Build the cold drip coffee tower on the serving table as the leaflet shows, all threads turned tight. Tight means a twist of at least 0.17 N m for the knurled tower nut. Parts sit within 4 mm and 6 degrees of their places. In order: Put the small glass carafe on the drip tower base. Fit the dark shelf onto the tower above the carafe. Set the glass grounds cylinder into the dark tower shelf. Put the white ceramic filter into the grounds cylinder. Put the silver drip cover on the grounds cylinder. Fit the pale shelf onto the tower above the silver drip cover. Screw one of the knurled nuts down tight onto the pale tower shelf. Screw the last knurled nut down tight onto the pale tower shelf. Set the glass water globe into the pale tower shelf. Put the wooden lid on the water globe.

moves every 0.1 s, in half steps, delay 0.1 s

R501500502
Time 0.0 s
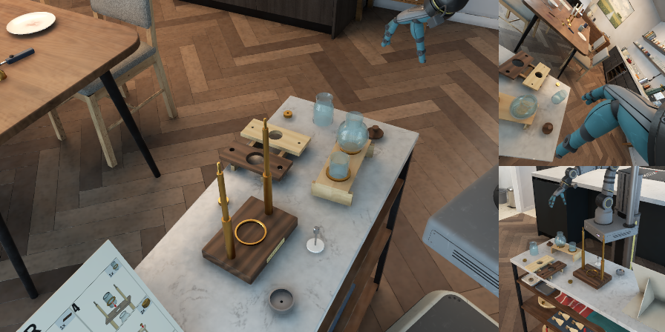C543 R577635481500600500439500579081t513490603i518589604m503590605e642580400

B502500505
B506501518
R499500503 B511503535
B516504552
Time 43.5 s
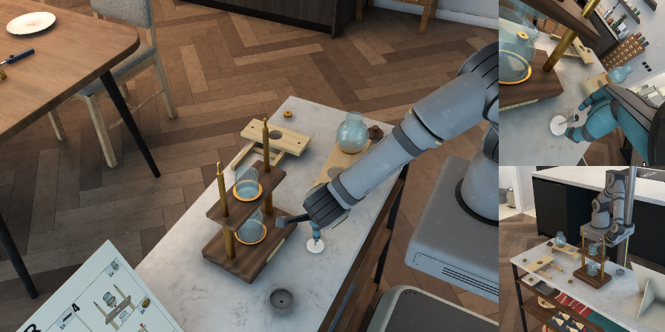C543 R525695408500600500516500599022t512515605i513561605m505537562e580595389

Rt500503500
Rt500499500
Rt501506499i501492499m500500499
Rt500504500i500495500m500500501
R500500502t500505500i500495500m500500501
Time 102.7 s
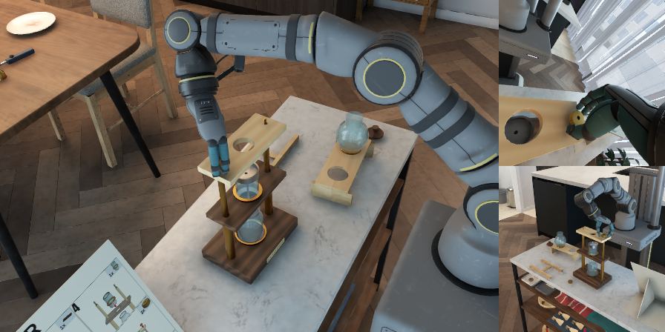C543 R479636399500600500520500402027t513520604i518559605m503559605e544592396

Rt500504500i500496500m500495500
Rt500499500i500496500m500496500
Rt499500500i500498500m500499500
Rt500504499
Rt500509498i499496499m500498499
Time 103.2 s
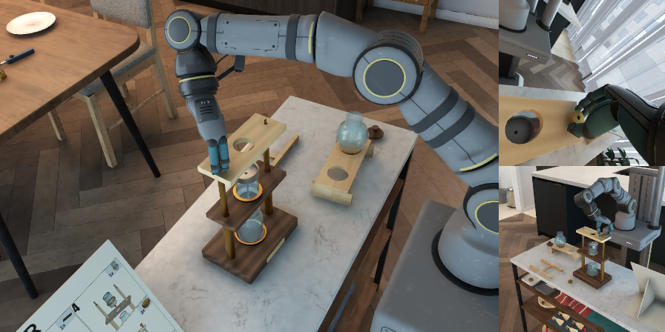C543 R479636399500600500520500402021t513521604i518555605m503555605e544592396

R500500500500506500500
R500498500500526500500t500506499i500498500m500499500
R500498498500554500500t501507499i500497499m500499500
R500498498500590500500
R500498498500618500500t501508498
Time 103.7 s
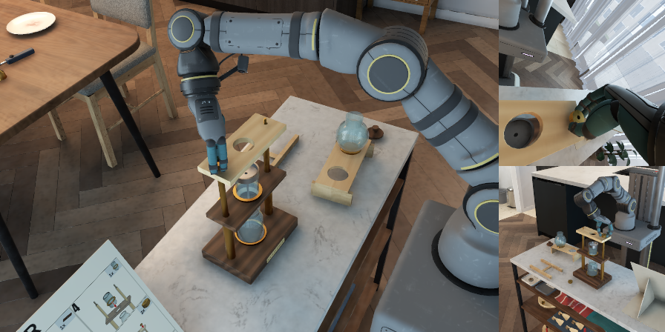C543 R479636399500600500505500400019t512523604i518554605m503554605e549587395

R502498500500638500500t501510498i500496499m500498499
R500498500500646500500
R500498500500648500500t502511497i499495499m500498499
R500496500500648502500t503512497
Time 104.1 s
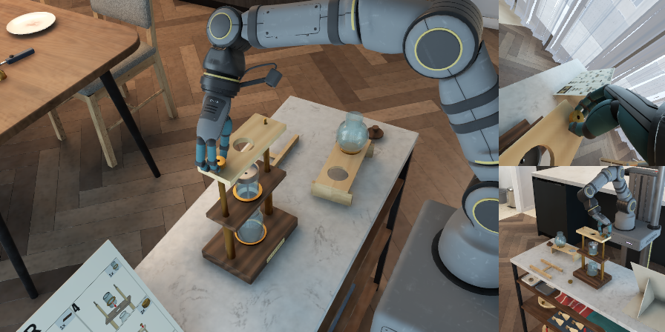C543 R479636399501600500438501422019t512523604i518554605m503553605e564574387

R500496500500642502500m500497499
R500498500500636502500
R500498500500626502500i500494498
R500498500500618502500
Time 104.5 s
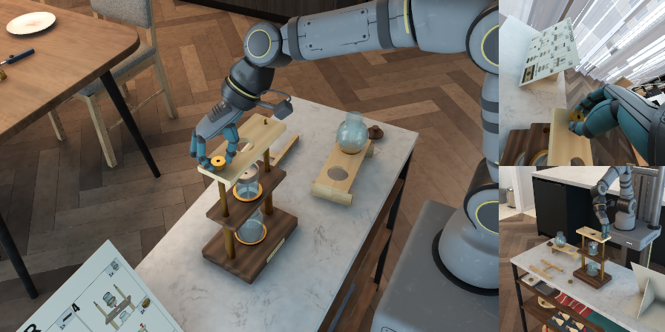C543 R479636399502600500401502487018t512524604i517555605m503554605e575569376

R498496498500612502500
R498498498500612502500
R496496501502616502500t502509498i499492498m501496499
R497496503502626502500
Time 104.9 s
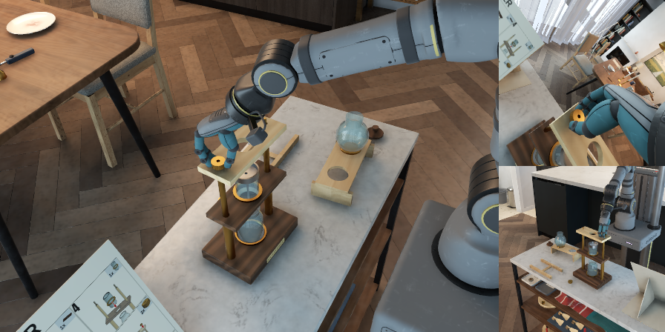C543 R479636398501600499408502539018t512525604i518556605m503554605e578568374

R497496503504636501500
R497496503504644501500
R499498504504648499500
R499498504504650499500
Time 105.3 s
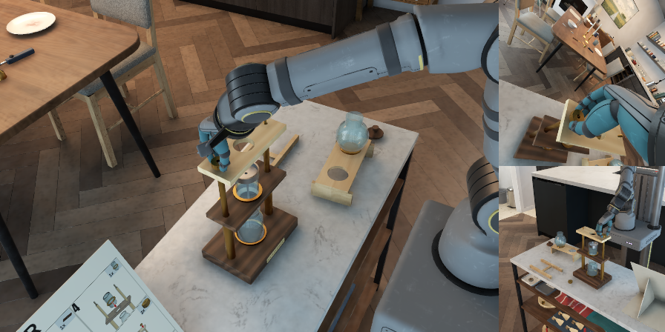C543 R479636398500600498463502593018t512524604i517555605m503554605e566571373

R501498504504650499500
R500500502503650497500
R500500502503648497500
R500500502502618498500
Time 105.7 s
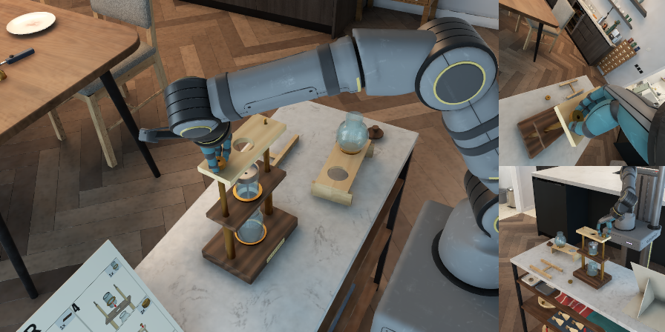C543 R479636399499600499532501595018t512524605i517554605m503553605e552578373

R502500502502574498500
hold
hold
hold
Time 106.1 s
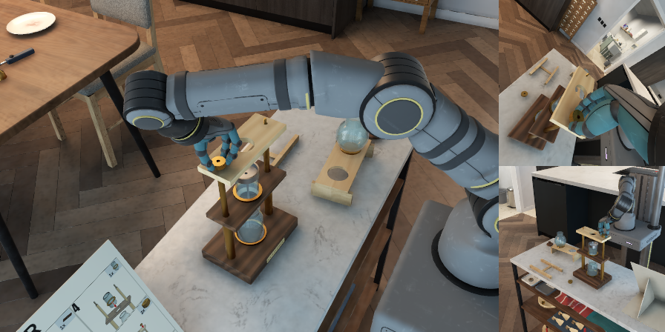C543 R479636399499600500574501567018t512524605i517554605m504553605e540589374

hold
R500498502500498500500t501507498i500496499m500498499
R500498502500492500500t500502500i500499500m500499500
R500496502500478500500t500499500i500501500m500501500
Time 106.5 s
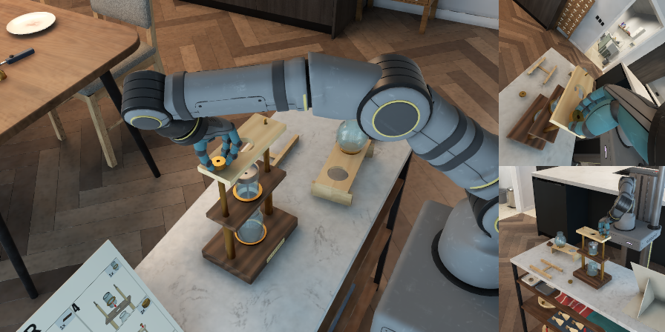C543 R479636399500600500574500567019t513523605i517555605m503553605e540589374

R500494502500458500500t500498500i500501500m500502500
R500494502500422500500t500498500i500502500m500503500
R500492502500390500500t500498500i500503500m500503500
R500492500500366500500t500494500i500506500m500507500
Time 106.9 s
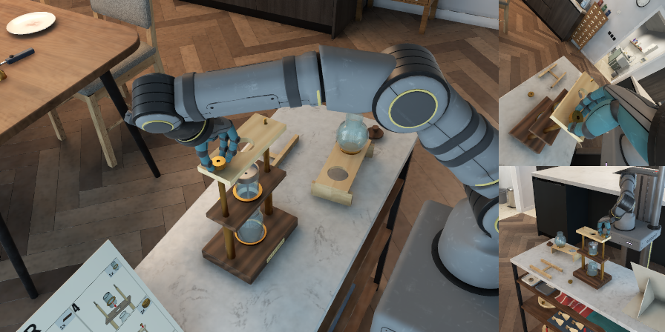C543 R479635399500600500548500588024t513521605i517557605m503556605e547582373

R500492500500356500500t500495500i500505500
R500494500500352500500t500497500i500503500m500504500
R502496498500352500500
R502498498500354500500
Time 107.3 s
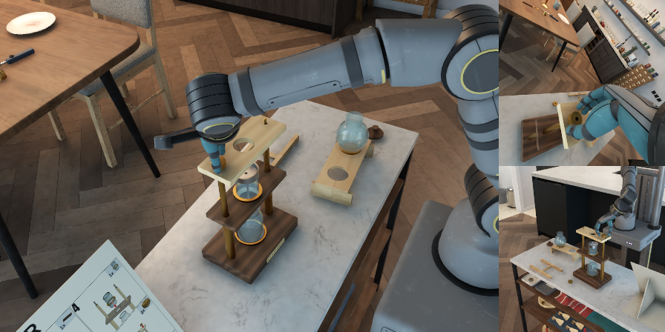C543 R479634399501600499473501596033t512517605i518562605m503562605e565571373

R502500498500356500500
R500500500500366502500
R500498502498376502500
R499496504499384504500
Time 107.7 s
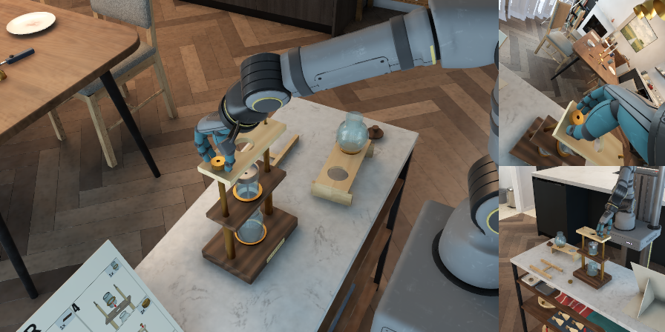C543 R479635398502600499419502559033t512517605i518562605m503562605e575568373

R499496506499386504500
R497496507501386504500
R497496505501378504500
R496496501498368502500
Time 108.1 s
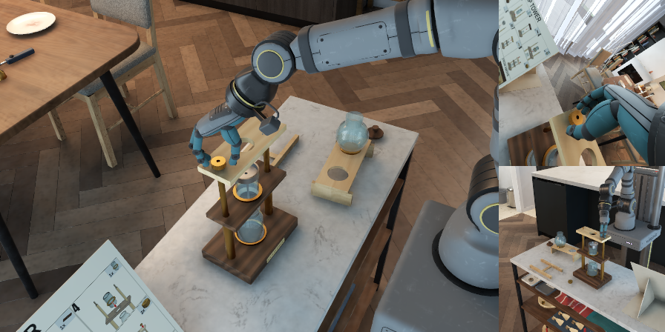C543 R479635398502600500400502494033t512517605i518562605m503562605e576569376

R498498500498358502500
R498498500498352502500
R500500502498350502500
R500502502498350502500
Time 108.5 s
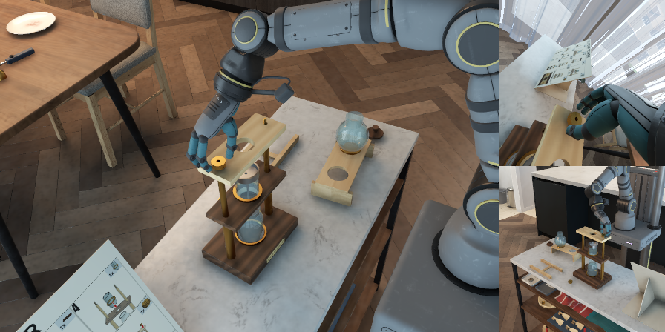C543 R479634398501600501432501426033t512517605i518562605m503562605e564574386

R503506503498350500500
R503510503498350500500
R503510503498378498500
R503506503498422498500
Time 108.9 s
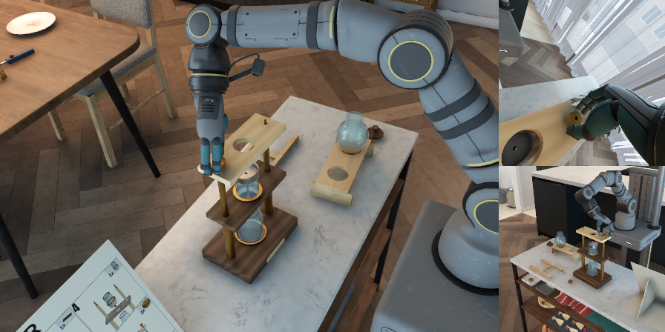C543 R479635398500600500505500400033t512517605i518562605m503562605e547588395

hold
hold
hold
hold
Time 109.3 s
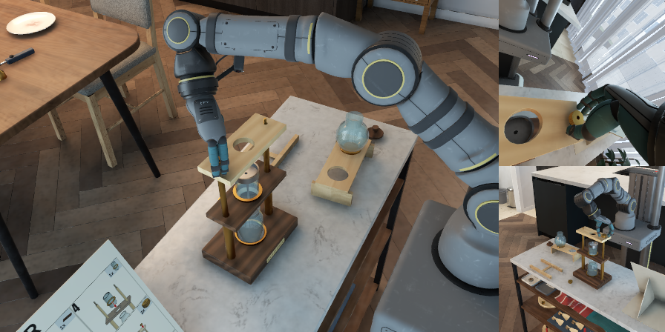C543 R479636399500600500521500402033t512517605i518562605m503562605e544592396

Rt500505500i500497500m500497500
Rt500507500i500495500m500495500
Rt500507500i500495500m500495500
Rt500506500i500495500m500495500
Rt500502499i500499500m501500500
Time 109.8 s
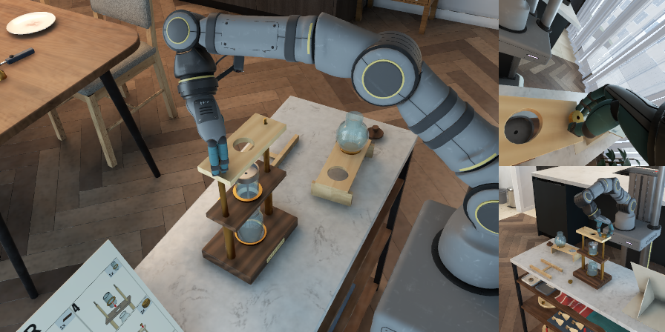C543 R479636399500600500520500402022t513522605i517557605m503556605e543592396

Rt501505498i500498499m500500499
Rt501509497i500496498m500499499
Rt501511497i500494498m500498499
R500498500500506500500
R502498498500524500500
R500498498500550502500
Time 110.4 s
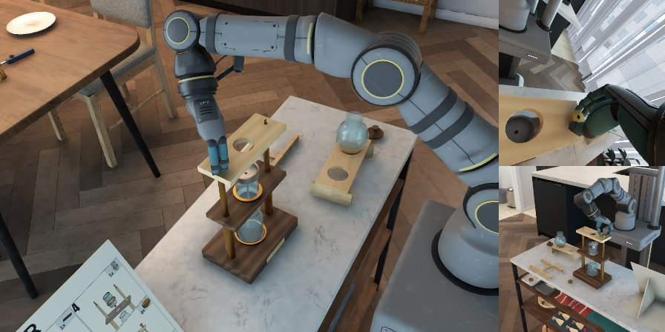C543 R479636399501600500520500402019t513524604i518555605m504555604e544592396

R502498498500586502500m500499500
R502498498500616500500
R502496498500638500500
R500496498500648500500
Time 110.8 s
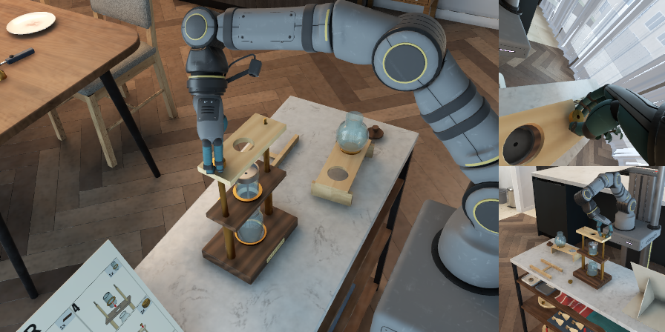C543 R479636399500600500475500403019t511524604i518554604m504554604e556580393

R500496498500650500500t503511497
R500498500500648502500
R500498500500644502500
R500498500500638502500
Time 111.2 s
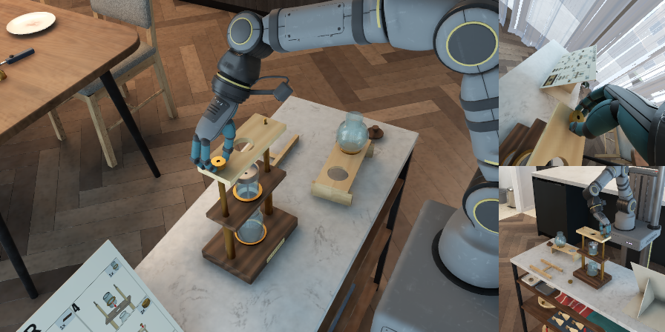C543 R479636399501600500414501450018t511524604i518555604m504555604e570570381

R500496500500630502500
R500496500500620502500t504509498m500499500
R498496498500614502500
R498496498501614504500
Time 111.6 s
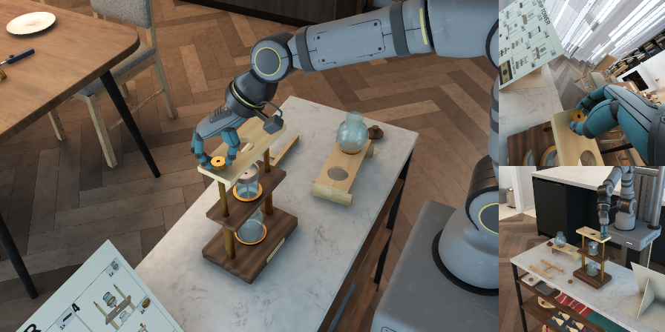C543 R479636399502600500401502516018t512525604i518556605m504556605e577568374

R496498501501616504500
R496496501503624503500
R497498503502634502500i499493498m500497498
R497496503504642501500
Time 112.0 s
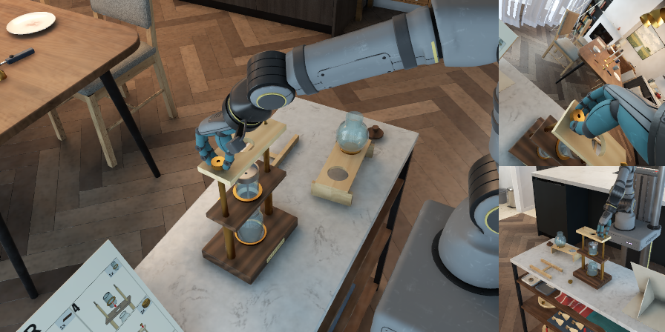C543 R479636398501600498429502571018t512526604i518556605m504556605e573569373

R497498503504648501500
R497498503504650501500
R499498504504652499500
R499498504504650499500
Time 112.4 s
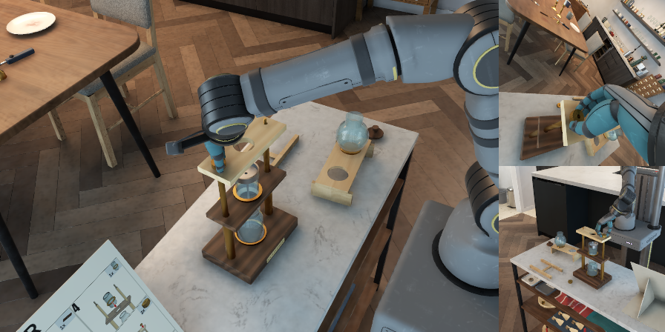C543 R479636398500600498490502599018t512525604i517556604m504555604e561573373

R501500504502650498500
R500500502502622498500i500494499m500499500
R502500502502578498500
hold
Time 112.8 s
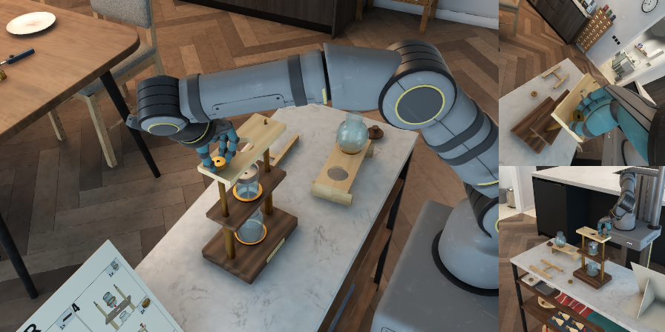C543 R479636399500600499568501574018t512525604i518556605m503555604e540588374

R502498502502514500500
hold
R500498502500502500500
hold
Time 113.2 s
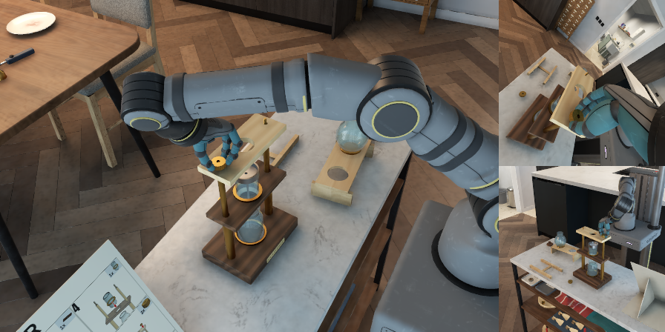C543 R479636399500600500575500567018t513525604i518556605m503555604e539589374

hold
R501498504500498500500t502507498i500495499
R501498504500494500500t501502500i500499500
R501496504500478500500t500499500i500501500m500501500
R500494502500458500500t500499500i500501500m500502500
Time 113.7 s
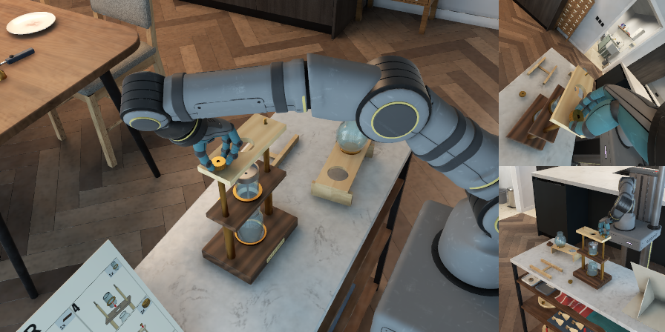C543 R479636399500600500574500568019t512524604i518556605m503555604e540589374

R500494502498422500500t500498500i500502500m500503500
R500492502498390500500t500498500i500503500m500503500
R500492502498366500500t500496500i500504500m500504500
R502492500500356502500t500496500i500502500m500502500
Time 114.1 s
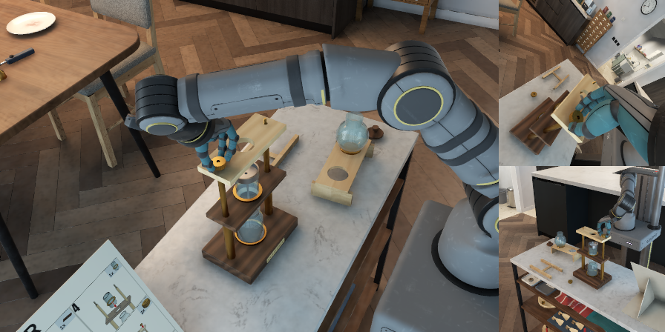C543 R478635399500600499540500591025t512522604i518559605m503558604e551579373

R502494500500352502500i500501500
R502496498500352502500t500498500i500501500m500501501
R502498500500352500500t500498500m500502501
R502500500500356500500
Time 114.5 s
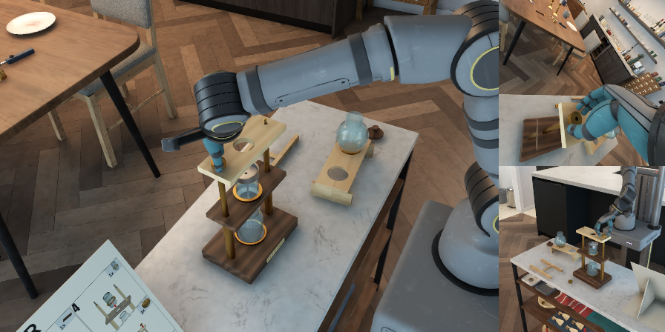C543 R479634399500600499463501593030t512518604i518561605m503560605e569570373

R500500500500366502500
R500498502500376502500
R499498504501384504500
R499496506500388502500
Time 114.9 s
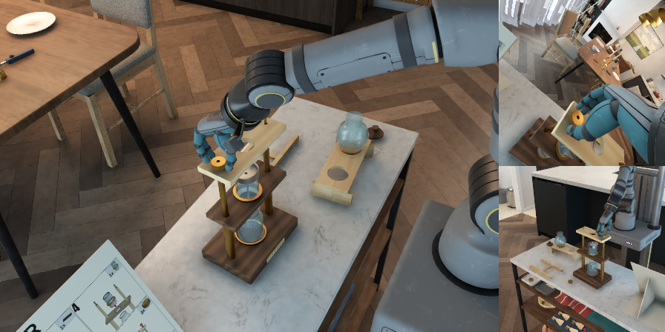C543 R479635398502600499415502552032t512517604i518561605m503561605e577568373

R497498505501386504500
R497496503498378502500
R496496501499366504500
R498496500498358502500
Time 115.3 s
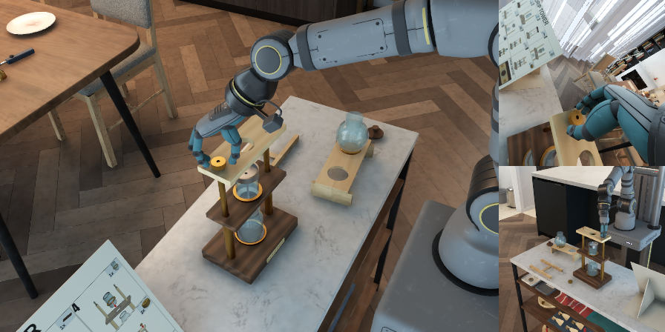C543 R479635398502600500401502486032t512517604i518561605m503561605e573569378

R498498500499352504500
R500500502498350502500
R500504502498350502500
R503506503498350500500
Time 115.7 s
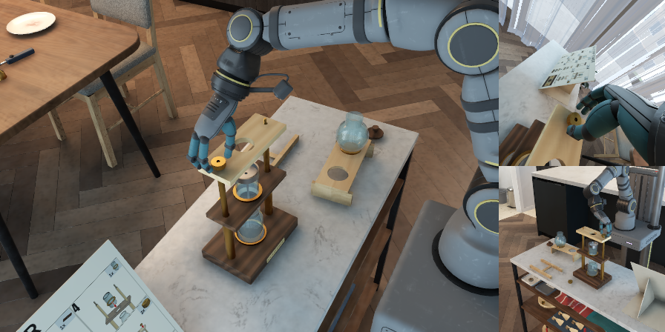C543 R479634398500600501440501420032t512517604i518561605m503561605e560577389

R503510503498350498500
R503508503498378498500
R503506503
R503502503500466500500
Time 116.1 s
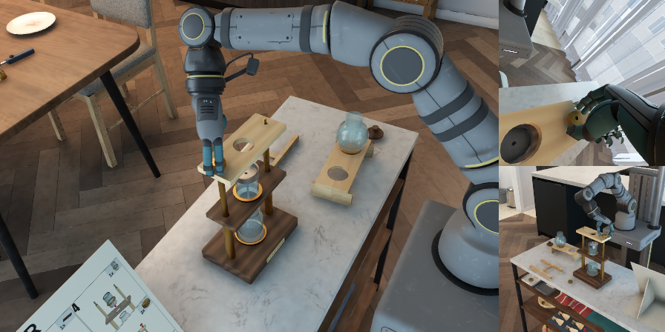C543 R479636398500600500505500400032t512517604i518561605m503561605e547588396

hold
hold
hold
R500498500500500500500t501504500i500497500m500497500
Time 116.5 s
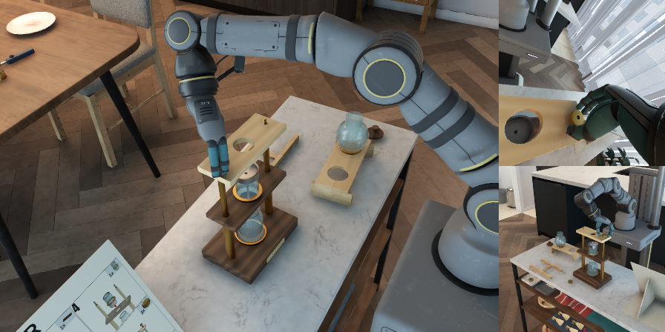C543 R479636399500600500520500402032t512517604i518561605m503561605e544592396

Rt501505500i500495500m500495500
Rt500505500
Rt500504500i500495500m500495500
R502500502t500502500i500496500m500496500
Rt500503499i500498499m500500499
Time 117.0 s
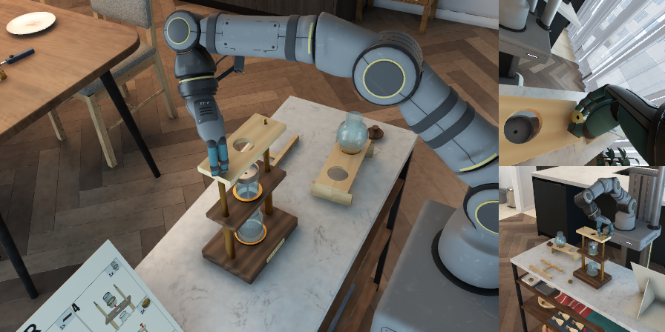C543 R479636399500600500520500402022t513522605i518556605m503556605e544592396

Rt501507498i500497499m500500499
Rt500504499i500499499m500501500
R500498500500504500500t501505499i500498499m500499500
R500498500500524500500i499498500
R500498500500550500500
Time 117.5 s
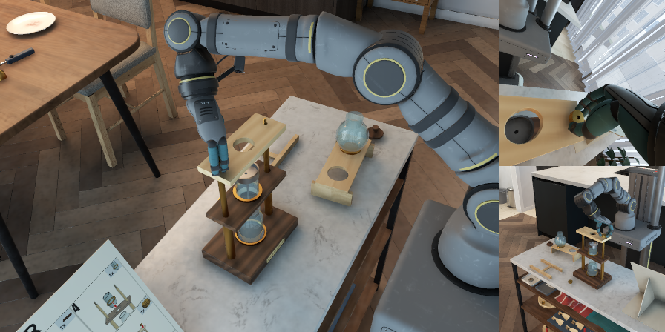C543 R479636399500600500519500402020t513523604i518555605m503555605e544592396

R500498500500588500500e565432478
R502498500500616500500i500497499
R502498500500636500500t501505499i500497499
R502498500498646500500t502507499i500497499m500499500
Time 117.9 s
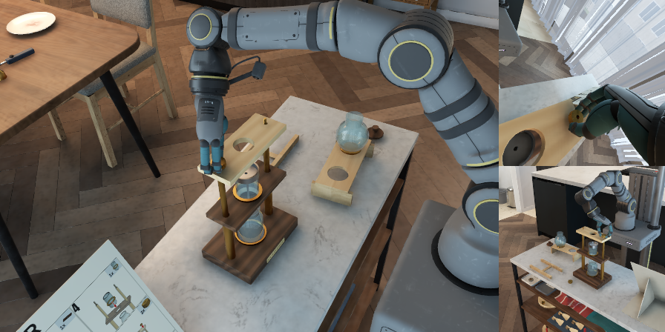C543 R479636399500600501466501406020t511523604i518554605m503554604e555580392

R502498500498650500500t503508498i500496499
R502496500500648502500t503509498
R502496500500644502500t504510498i500495499m500499500
R502496500500636502500t504510498i500494499
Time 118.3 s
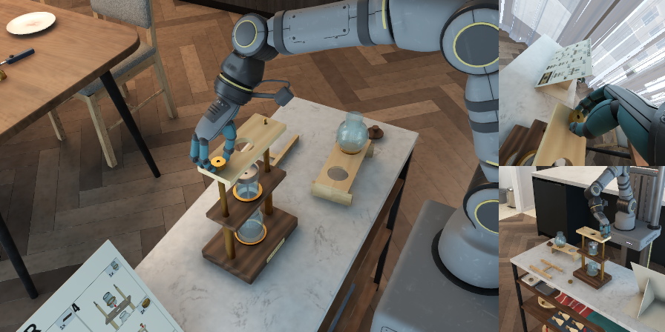C543 R479636399501600500413501450018t511523604i518554605m503554604e567572384

R502498500500628502500t504510498i499493498m500498499
R500498498500620502500i499492498m500497499
R499498496500614502500i499491497
R497496497500614502500t504508498
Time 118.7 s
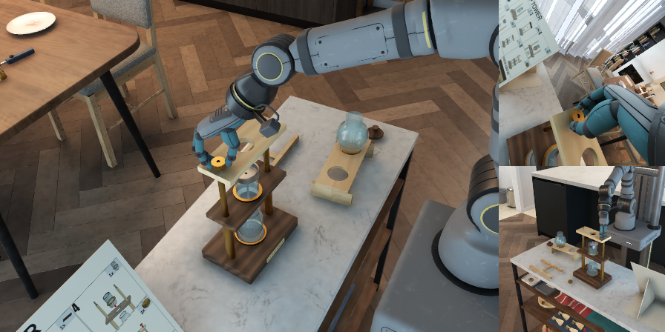C543 R479636399502600499403502524017t511525604i517556605m503554605e577568374

R498496498500616502500
R496496499502624502500
R496498501504634501500
R496496501504642501500
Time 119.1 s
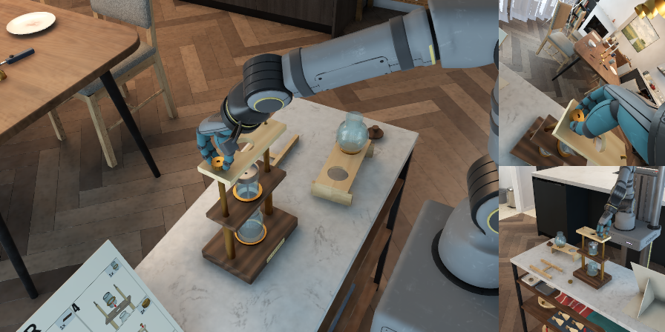C543 R479636399501600498437503577017t511525604i517556605m503554605e573569373

R496496501504648501500
R498498500504650501500
R498498500504650499500
R498498500504650499500
